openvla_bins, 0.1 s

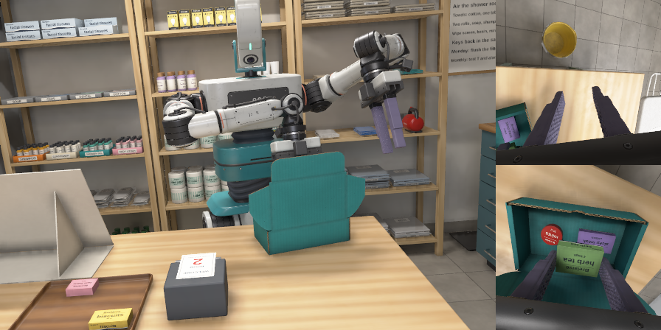R 148 96 1225, 13 99 0, 97 -12 22, 68. L 347 -46 1082, 18 97 -17, 21 -21 -95, 46. Base. Camera 497, -7 -97 -23

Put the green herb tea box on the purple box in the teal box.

138 137 131 128 128 128 117 128 128 128 128 128 128 91 128 128 128
